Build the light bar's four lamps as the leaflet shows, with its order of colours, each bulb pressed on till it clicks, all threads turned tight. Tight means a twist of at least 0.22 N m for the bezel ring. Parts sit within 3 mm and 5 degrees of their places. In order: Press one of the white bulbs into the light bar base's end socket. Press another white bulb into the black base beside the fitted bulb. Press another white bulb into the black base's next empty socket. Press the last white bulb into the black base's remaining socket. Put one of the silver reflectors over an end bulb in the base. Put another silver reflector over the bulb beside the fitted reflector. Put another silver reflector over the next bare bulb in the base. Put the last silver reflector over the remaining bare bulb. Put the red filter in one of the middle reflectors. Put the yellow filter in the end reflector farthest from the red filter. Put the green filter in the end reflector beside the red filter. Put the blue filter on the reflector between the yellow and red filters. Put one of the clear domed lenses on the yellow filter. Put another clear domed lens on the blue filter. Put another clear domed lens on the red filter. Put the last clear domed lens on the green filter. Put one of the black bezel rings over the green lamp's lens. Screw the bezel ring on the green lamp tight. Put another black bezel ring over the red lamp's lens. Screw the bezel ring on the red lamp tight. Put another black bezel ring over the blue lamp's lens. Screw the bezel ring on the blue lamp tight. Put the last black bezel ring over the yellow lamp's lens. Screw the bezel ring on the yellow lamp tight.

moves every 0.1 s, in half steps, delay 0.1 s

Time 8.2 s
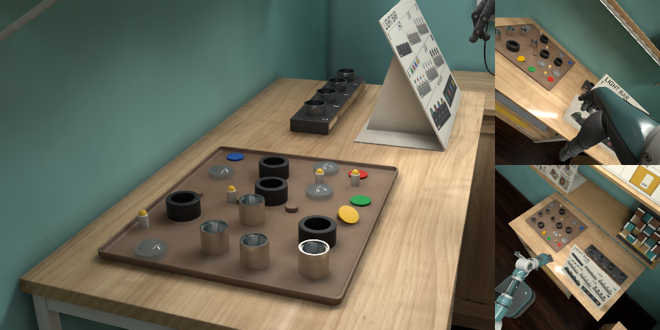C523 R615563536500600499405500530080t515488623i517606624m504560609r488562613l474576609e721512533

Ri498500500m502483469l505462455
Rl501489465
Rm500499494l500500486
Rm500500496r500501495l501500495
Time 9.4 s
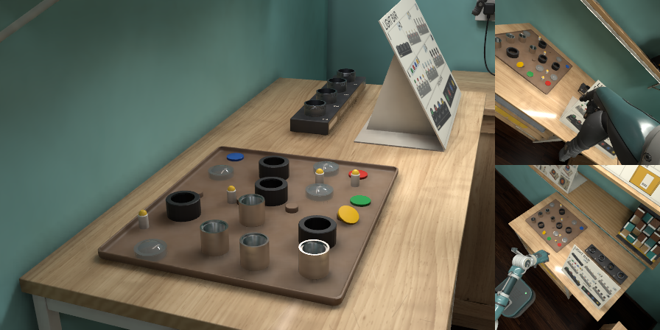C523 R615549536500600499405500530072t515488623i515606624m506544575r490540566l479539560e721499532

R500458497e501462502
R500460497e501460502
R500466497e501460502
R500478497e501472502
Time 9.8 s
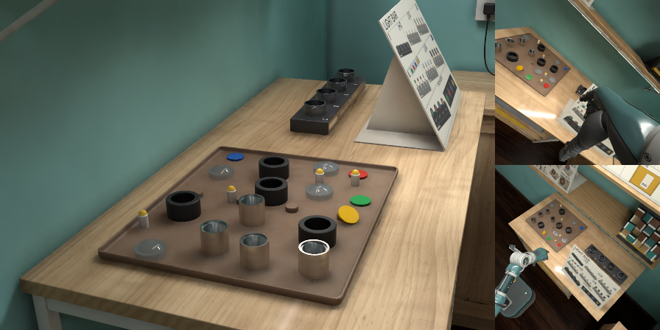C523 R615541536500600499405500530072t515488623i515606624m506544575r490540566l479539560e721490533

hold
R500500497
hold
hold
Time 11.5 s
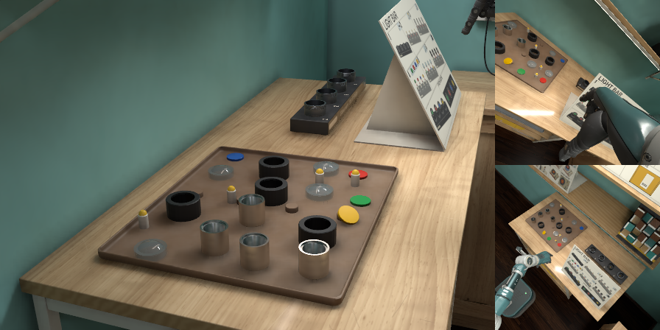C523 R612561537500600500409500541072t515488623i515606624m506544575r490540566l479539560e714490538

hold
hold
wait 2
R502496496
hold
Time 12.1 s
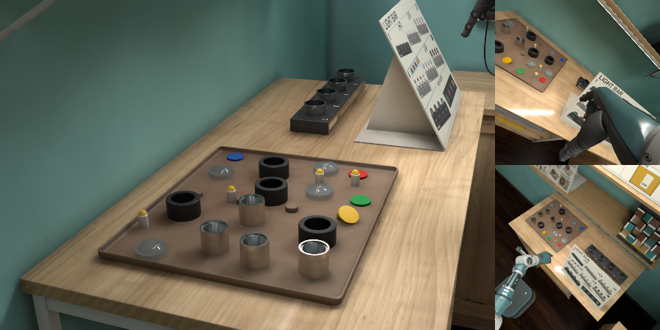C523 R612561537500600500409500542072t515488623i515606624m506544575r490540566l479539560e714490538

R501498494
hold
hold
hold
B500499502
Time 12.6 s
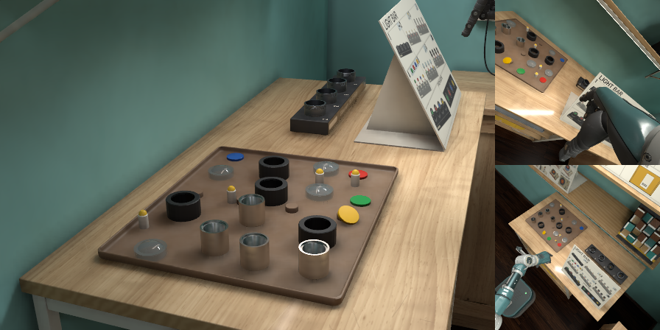C523 R612561537500600500409500541072t515488623i515606624m506544575r490540566l479539560e714490538

B500497507
B499493516
B499489526
B499485535
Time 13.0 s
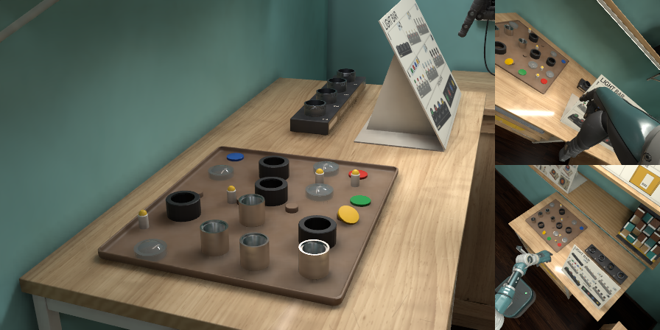C523 R608561536500600500407500538072t515488623i515606624m506544575r490540566l479539560e710490541

B499481542
B499478549
B499475556
B499473563
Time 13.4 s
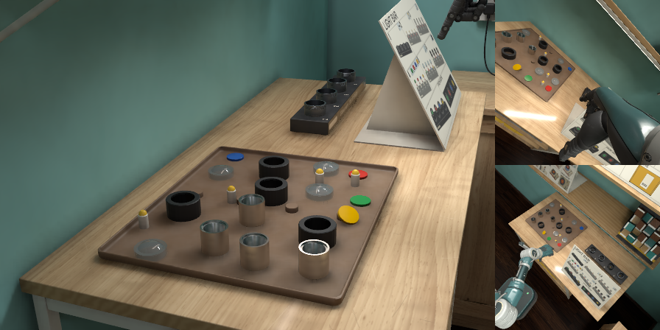C523 R596561533500600500403500525072t515488623i515606624m506544575r490540566l479539560e697490552

B499470569
B499468574
B500466578
B500465582
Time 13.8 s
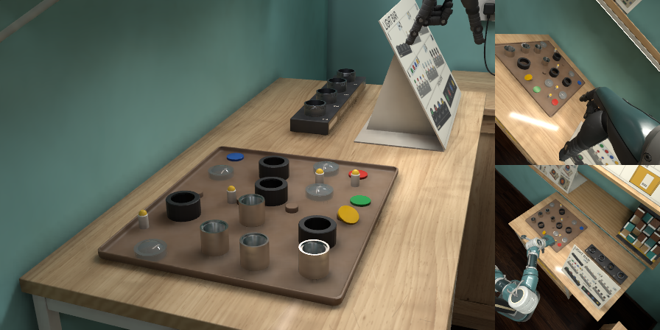C523 R580561525500600500400500504072t515488623i515606624m506544575r490540566l479539560e673490565

B500463584
B499463586
B499462586
B499463586
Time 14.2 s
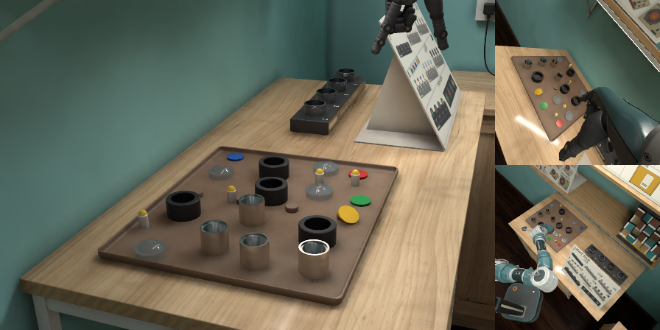C523 R562561511500600500402500479072t515488623i515606624m506544575r490540566l479539560e643490573

B499463585
B500464583
B500465580
B499467576
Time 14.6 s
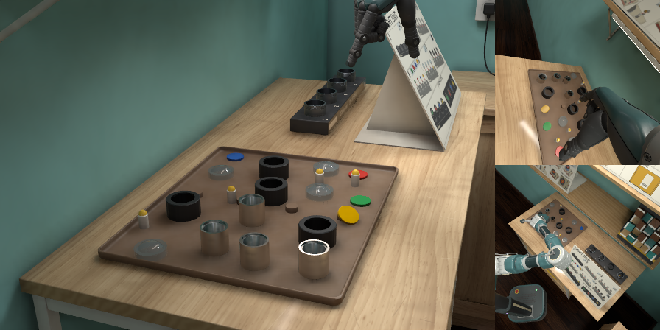C523 R549561494500600500410500456072t515488623i515606624m506544575r490540566l479539560e613490574

B499469571
B499472566
B499474560
B499477553
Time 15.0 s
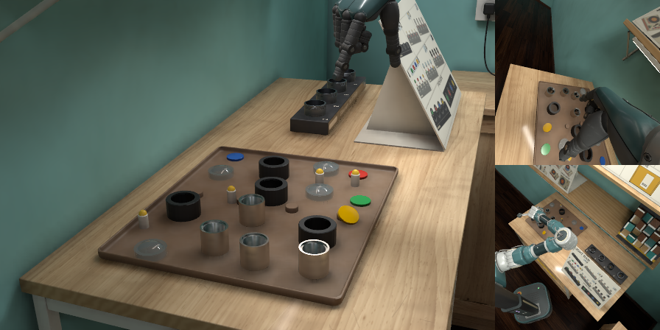C523 R541561479500600500420500440072t515488623i515606624m506544575r490540566l479539560e589490569

B499480545
B499484537
B499487529
B499491521
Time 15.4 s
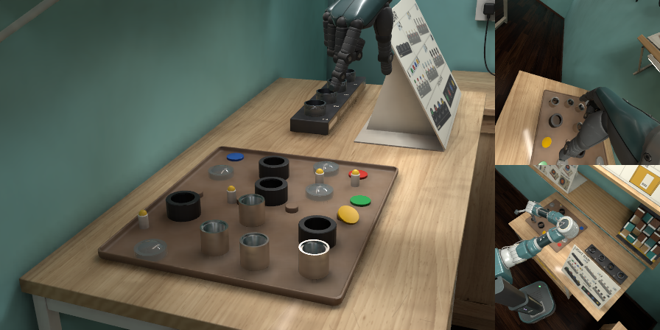C523 R538561469500600500428500431072t515488623i515606624m506544575r490540566l479539560e575490564

B500495512
hold
hold
hold
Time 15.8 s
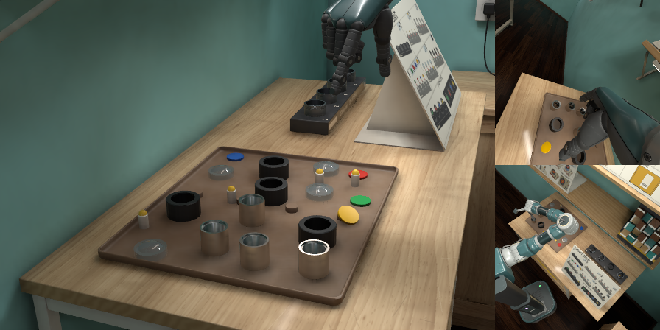C523 R538561467500600500429500429072t515488623i515606624m506544575r490540566l479539560e573490563

hold
hold
E495500
E476501
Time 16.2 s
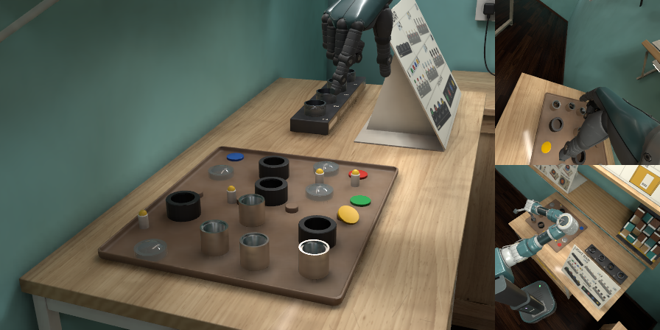C523 R538561467500600500429500429072t515488623i515606624m506544575r490540566l479539560e573490563

E445501
E410502
E381502
E363503
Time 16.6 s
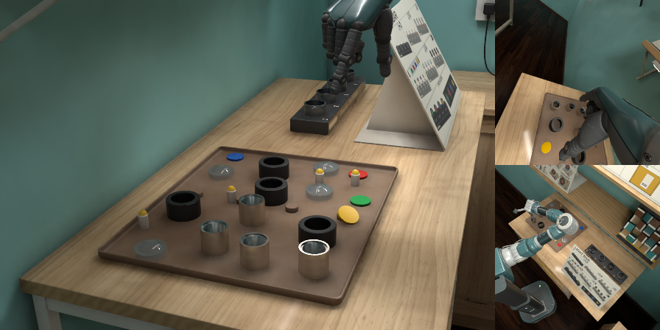C523 R538561467500600500429500429072t515488623i515606624m506544575r490540566l479539560e573490563

E360503
E372503
E398502
E434502
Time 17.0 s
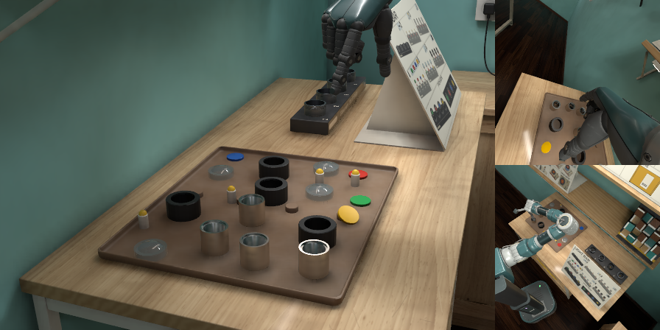C523 R538561467500600500429500429072t515488623i515606624m506544575r490540566l479539560e573490563

hold
hold
hold
hold
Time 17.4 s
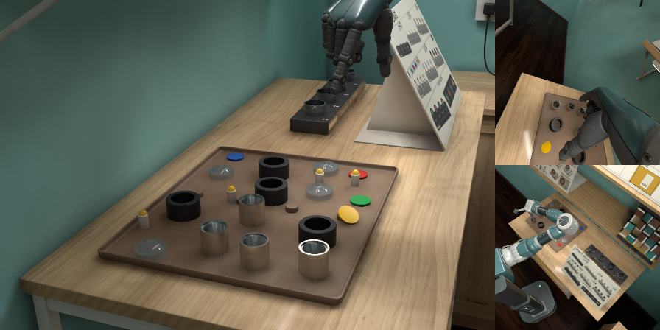C523 R538561467500600500429500429072t515488623i515606624m506544575r490540566l479539560e573490563

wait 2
R492492512500508500500t500502500i500499500
R477490527500516500500t500507502i500493502
R459504546500518500500t500512501i500489501
R449526557500518500500t500515501i500485501
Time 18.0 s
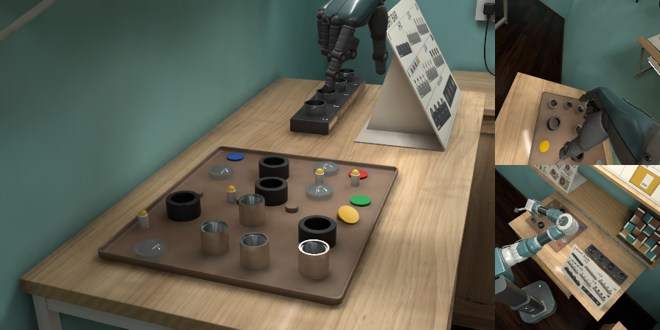C523 R534560471500600500424500435065t515492624i515601625m506544575r490540566l479539560e576489564

R439542566500520500500i500488500
R442550567501520502500t500510500i500488500
R455554572501518502500t500511500i500488500
R472556576501518502500t500512500i500488500
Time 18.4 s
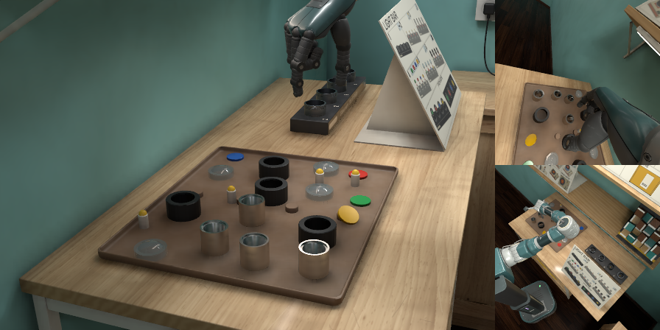C523 R522570484500600500416500446041t515508625i515584626m506544575r490540566l479539560e578489566

R498556581501520502500t500510500i500488500
R521556583500520500500t500509500i500495500
R536556583500520500500t500508500i500495500
R539558579501518502500t501509498i501488498m500500499r500500499l500500499
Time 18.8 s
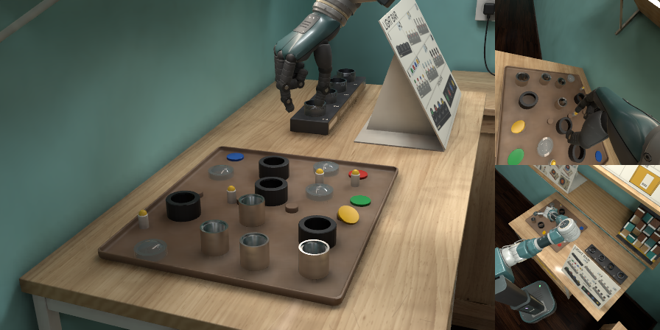C523 R522582501500600500409500458022t515520625i516572626m506544575r490540566l479539560e585489571

R537560571501518502500t500501500i499498500m500500499r500500499
R531560561500518500500t500507499i500494499
R523554542500514500500t499498501i499504501m500500501r500500501
R512542523502510499500l500500501
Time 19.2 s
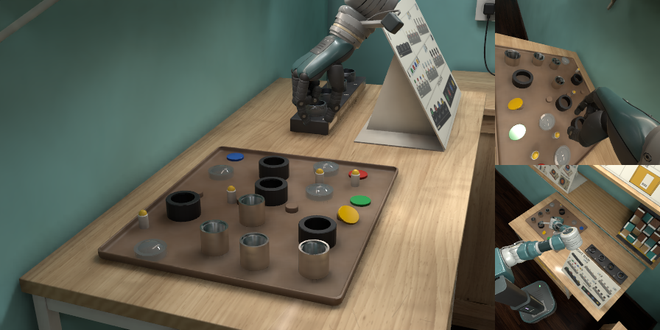C523 R529594516500600499405500470012t515527624i516565625m506544574r490540566l479539559e590495578

R506524508502506499500t500497500
R503508501
hold
hold
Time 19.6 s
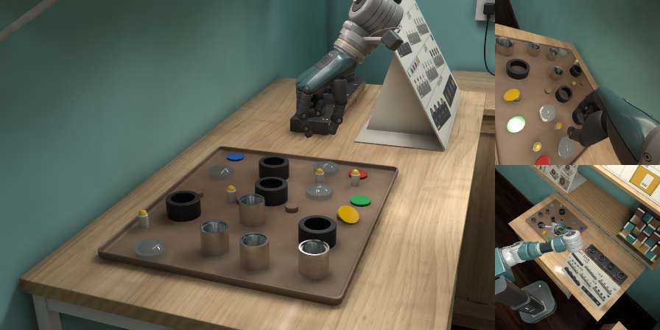C523 R530598518500600500404500473016t515525624i515569626m506544575r490540567l479539560e590497578

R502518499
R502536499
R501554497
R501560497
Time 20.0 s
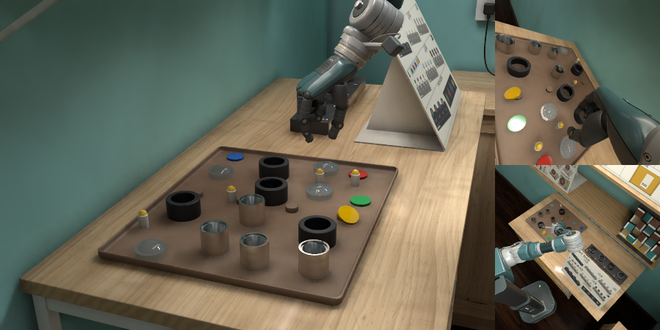C523 R530603518500600500404500473017t515525624i515569626m506544575r490540567l479539560e587502579

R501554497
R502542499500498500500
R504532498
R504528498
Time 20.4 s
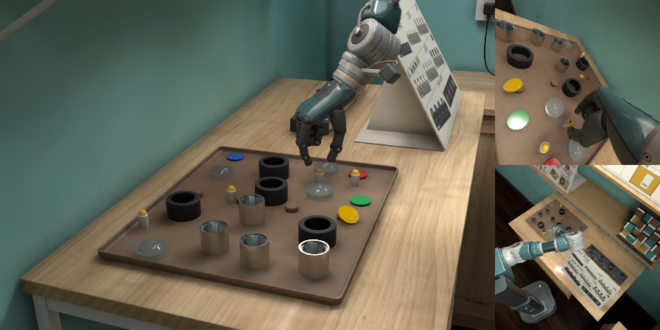C523 R530614518500600500404500472017t515525624i515569626m506544575r490540567l479539560e583509578

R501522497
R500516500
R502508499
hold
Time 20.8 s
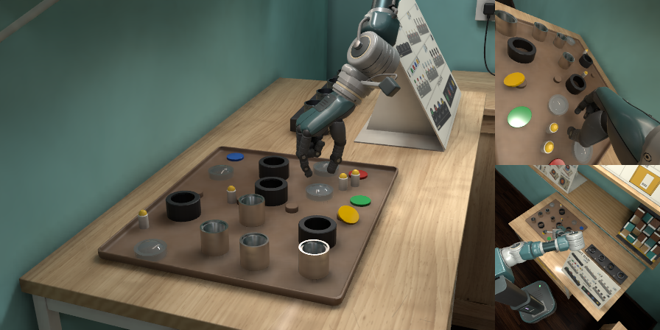C523 R530618518500600500404500472017t515525624i515569626m506544575r490540567l479539560e581512578

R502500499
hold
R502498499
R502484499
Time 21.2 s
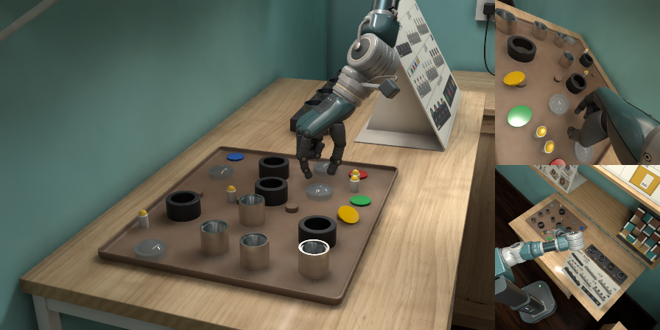C523 R530618518500600500404500472017t515525624i515569626m506544575r490540567l479539560e581512578

R502470499
R502462499
R501466502
R500480500
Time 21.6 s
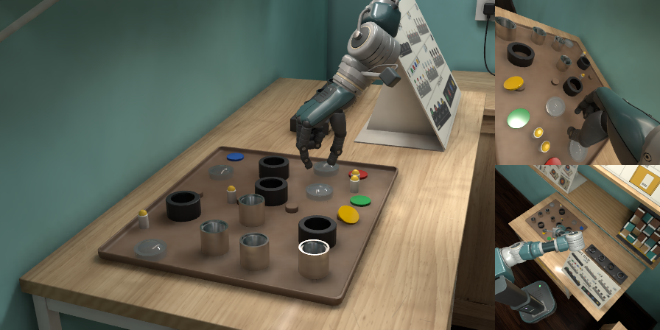C523 R530612518500600500404500472017t515525624i515569626m506544575r490540567l479539560e584507579

hold
hold
R502500499
R504498498501502502500
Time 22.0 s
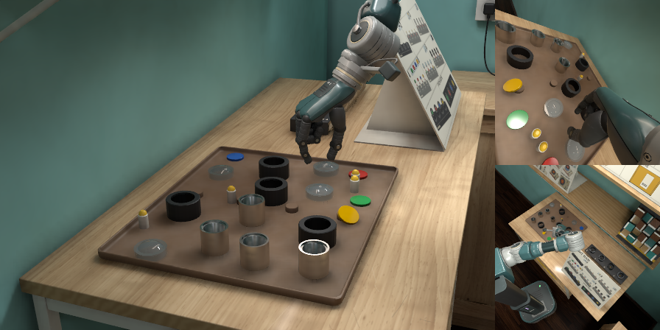C523 R529611518500600500404500472017t515525624i515569626m506544575r490540567l479539560e584507579

R504494498501516502500
R506490498500530500500
R512488493500538500500
R517488488500538500500
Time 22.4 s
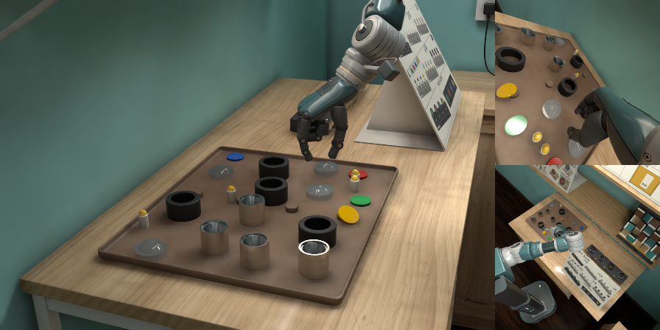C523 R531610518500600500401500489017t515525624i515569626m506544575r490540567l479539560e584508579

R521492484500538500500
R523494483500538500500
R530496483500540500500
R532498479500540500500
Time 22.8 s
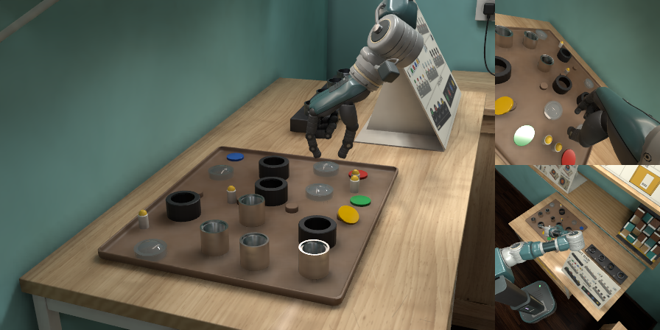C523 R535608515500600500402500518017t515525624i515569626m506544575r490540567l479539560e579513577

R532500479500538500500
R529502481500538500500
R526504484500538500500
R524506485502538499500
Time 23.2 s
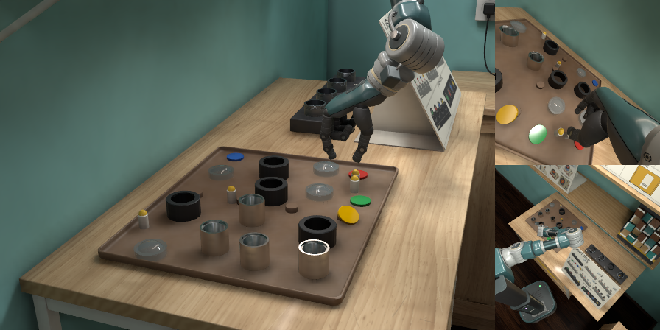C523 R541609511500600499410500544017t515525624i515569626m506544575r490540567l479539560e571519572

R520508487502538499500
R516510491500536500500
R509510496500530500500
R506508498500522500500
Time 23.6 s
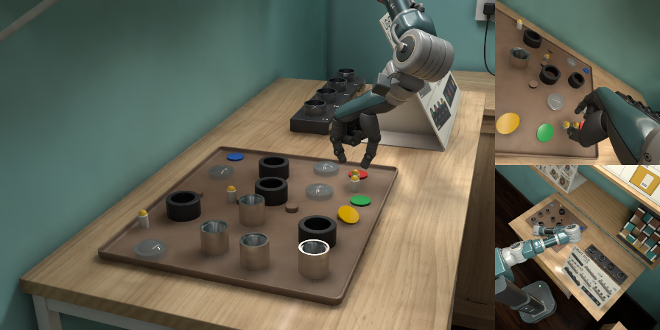C523 R544611510500600500424500565017t515525624i515569626m506544575r490540567l479539560e565524566

R504504498500512500500
hold
hold
hold
R504512500
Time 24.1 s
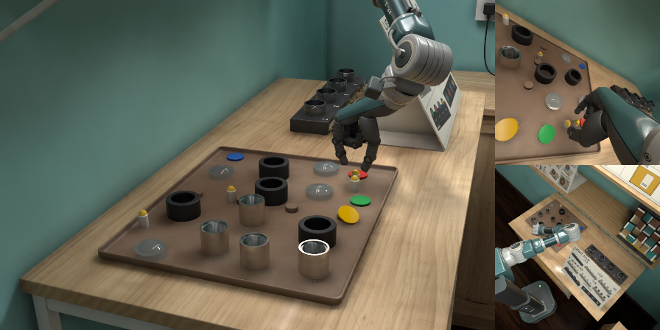C523 R544611510500600500428500569017t515525624i515569626m506544575r490540567l479539560e563525565

R506524499
R504528500
R503526501
R503522501
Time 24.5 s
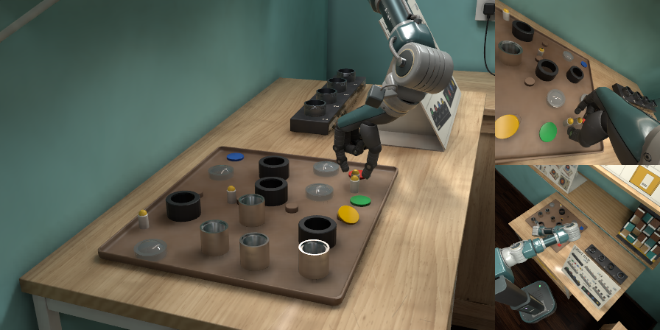C523 R545616510500600500428500569017t515525624i515569626m506544575r490540567l479539560e562526563

R504518498
hold
R502502499
hold
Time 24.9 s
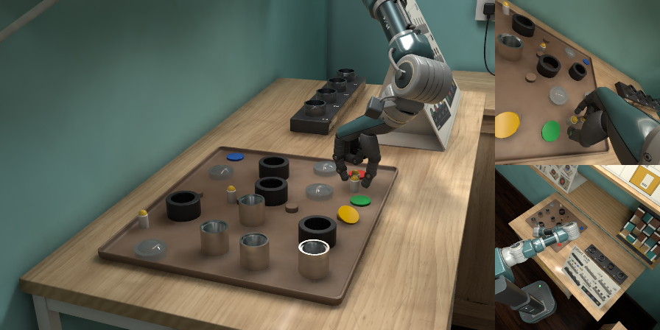C523 R545619510500600500428500569017t515525624i515569626m506544575r490540567l479539560e561527561

hold
Rt500502500i500496499
Rt500505500i500494500
hold
Rt500504500i500496500
Rt500504500i501494500
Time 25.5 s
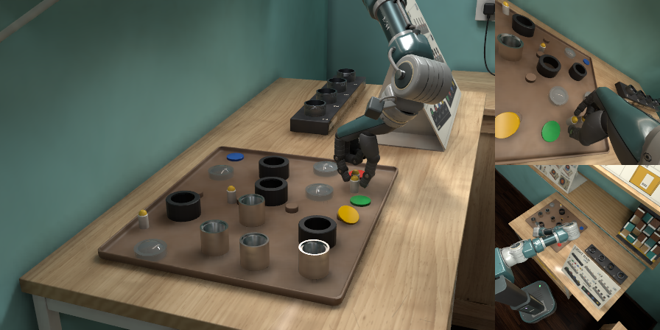C523 R545619510500600500428500569010t515529624i515563626m506544575r490540567l479539560e561527561

Ri501494500
Rt500504500i501494500
Rt500502500i500497499r500500499
Rt501507498i501492497m500500498r500500498l500500498
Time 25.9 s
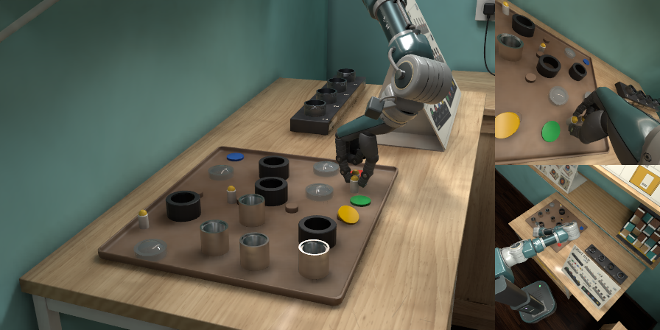C523 R545619510500600500428500569005t515531625i516559626m506544575r490540567l479539560e561527561

Rt501512496i502488495m500500497r500500497l501500497
Rt501514495i502487495m500500497r500500497
Rt501515495i502486495m500500497r500500497l501501497
Rm500500497r500500497
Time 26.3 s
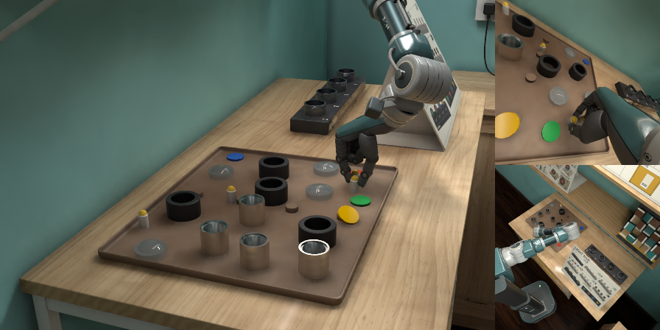C523 R545619510500600500428500569003t515532624i516557625m506544572r490540563l479539557e561527561

Rm500500497r500500497l500500498
Rt501515495i502485494m500500497r500500497l500500498
R503496501m500500497l500500498
R503484501500506500500i503485494m500500497r500501497l500501498
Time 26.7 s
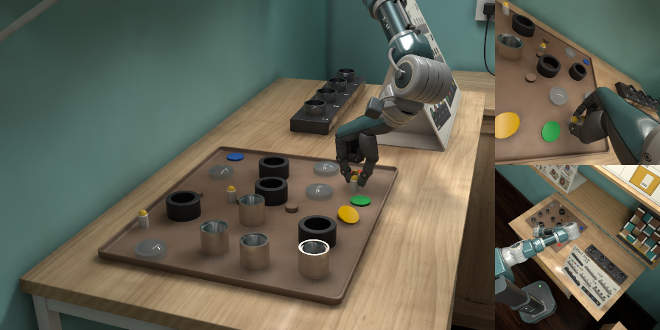C523 R545619510500600500428500569003t515533624i516557625m506544568r490540560l479540554e561527562

R502470504500514500500m500500497l500501498
R501462506500524500500
R503460512500532500500m500500497r499501498l500501499
R501460517500536500500
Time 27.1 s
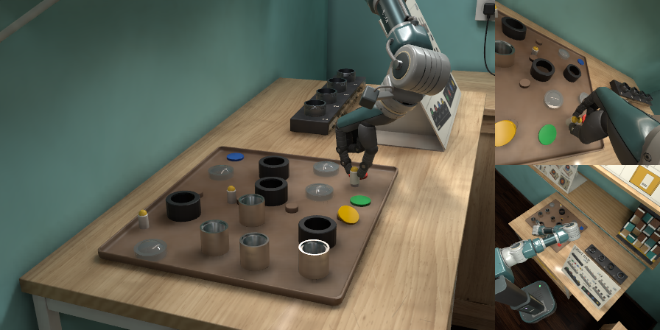C523 R545613511500600500437500578003t515532624i517557625m506544565r491541557l479541552e562526563

R500462524500538500500
R498468531500538500500m500501499r500502499l500501499
R500472535500536500500e522498521
R499476538500536500500
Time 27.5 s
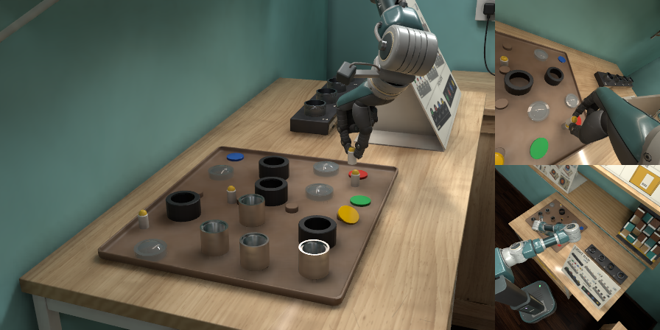C523 R544606516500600500460500592004t515533624i517557625m506545563r490543556l478542551e566524567

R499478538500536500500
R498478540502536499500
R498478545502536499500
R497480554500538500500
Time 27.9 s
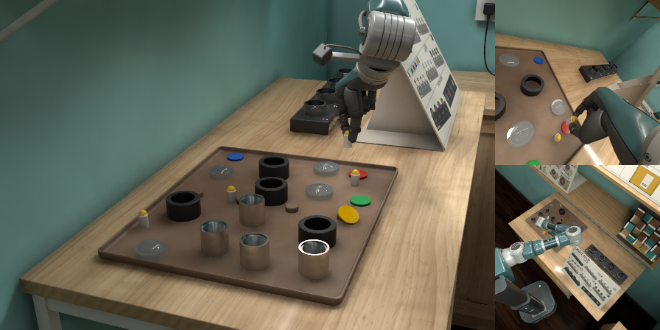C523 R543601524500600500485500599004t515533624i517557625m506545562r490543555l478542551e571522572

R497482563500536500500
R495482579500532500500t503515495
R493482595500526500500e564480542
R493484604500520500500e568480540
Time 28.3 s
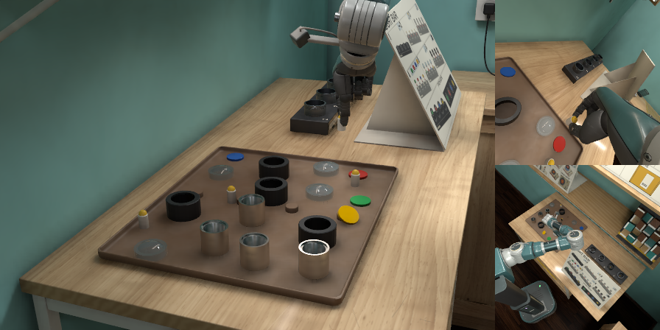C523 R542597539500600500510500600004t516533624i517557625m506545562r490543555l478542551e581518579

R492486606500514500500e564480533
R492490608502510499500e559478527
R491492609503510501500e553482521
R490494607501510502500e549484518
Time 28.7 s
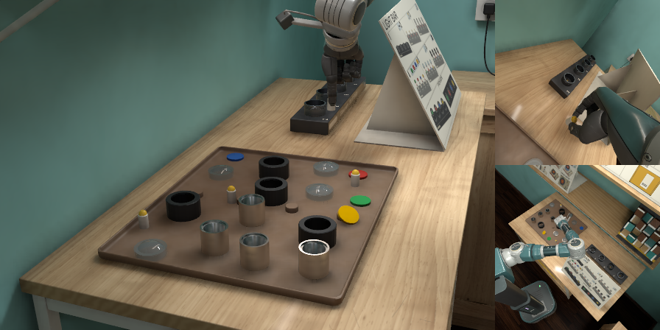C523 R539595562501600500520500598004t516533624i517557625m506545562r490543555l478542551e594514585

R492496606500508500500e541488513
R500496607502508499500e538492512
R507498606503508501500e537490510
R517500604501508502500e536490508
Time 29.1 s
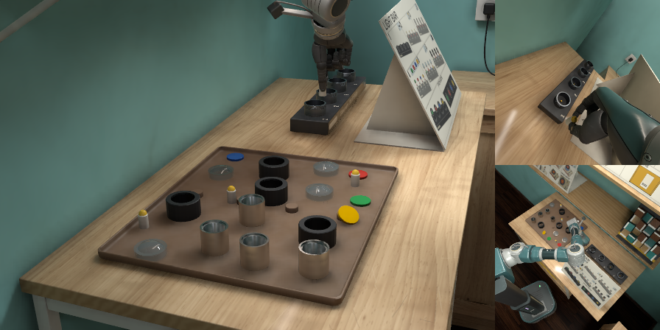C523 R538594585501600500526500597004t516533624i517557625m506545562r490543555l478542551e603511588

R523498603500508500500e536494508
R529498603500508500500
R529500603501508502500
R531500602503508501500
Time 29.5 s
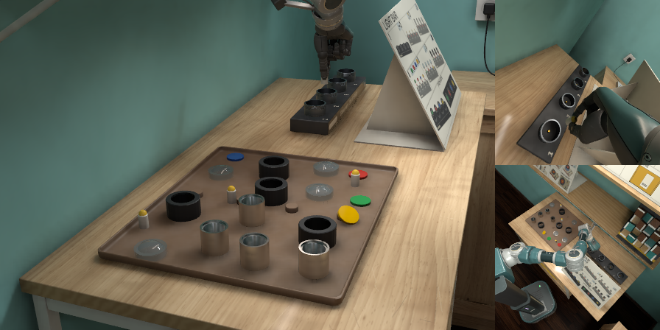C523 R543594607500600500532500595004t516533624i517557625m506545562r490543555l478542551e612510590

R532498599502508499500
R534498599500510500500
R537498600500510500500
R537500600503508501500
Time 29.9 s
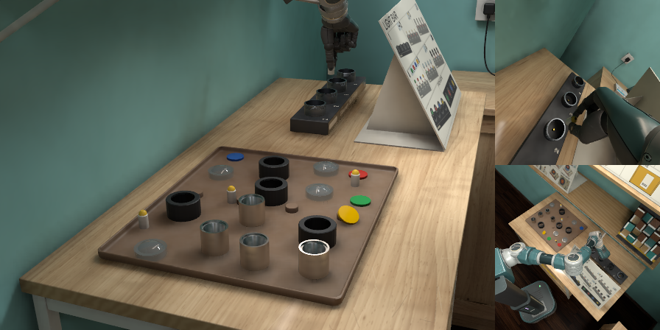C523 R549594629500600499538500593004t516533624i517557625m506545562r490543555l478542551e616511590

R537502600503508501500e502530506
R537504600502508499500
R536508598500508500500
R532518593500508500500
